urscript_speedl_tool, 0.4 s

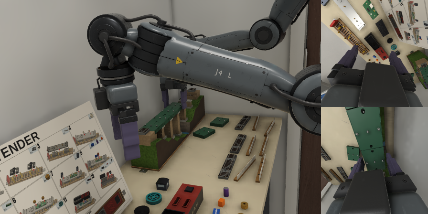R 23 390 1207, 0 100 0, -91 0 41, 66. L -92 252 570, 0 100 0, -31 0 95, 94. Base. Camera 516, -3 31 95, 100 9 0

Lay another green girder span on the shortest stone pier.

speedl(in_tool([-0.006, -0.007, -0.071, 0.00, 0.00, 0.09]), a=5) # right
rq_move(68) # right
speedl(in_tool([0.000, 0.000, 0.000, 0.00, 0.00, 0.00]), a=5) # left
rq_move(0) # left
set_base([0.000, 0.000, 0.000])
